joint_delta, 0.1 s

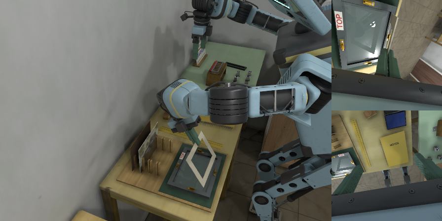R joints 129 8 -76 78 -81 108 -107, 502 2 1097, 0 0 -100, 0 -100 0, 110. L joints -43 130 50 99 119 -93 -53, 398 342 885, -57 6 -82, -82 -1 57, 1. Torso joints 398. Base. Camera 228 1082 1588, 30 -75 -59, -93 -37 0

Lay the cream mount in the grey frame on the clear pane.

L498501500497499502497499
